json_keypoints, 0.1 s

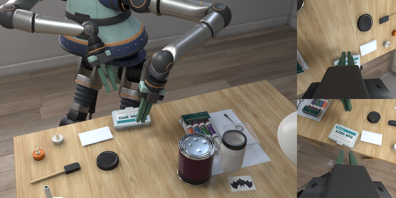R 280 206 94, 27 50 -83, 84 -54 -5, 17. L 379 380 87, 19 -26 -95, 55 -77 32, 6. Camera 1160 797 851, -71 -35 -61, -44 90 -1
{"right": {"points": [248.0, 146.6, 193.3, 264.3, 215.9, 95.0, 295.3, 196.2, 93.1]}, "left": {"points": [356.8, 410.6, 200.6, 386.1, 369.9, 90.9, 371.9, 389.7, 82.7]}}

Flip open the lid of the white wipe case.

{"right": {"points": [232.0, 158.9, 164.3, 246.6, 235.8, 71.7, 277.3, 221.9, 71.1]}, "left": {"points": [364.2, 377.8, 184.4, 394.2, 337.3, 75.1, 383.1, 352.4, 68.3]}}
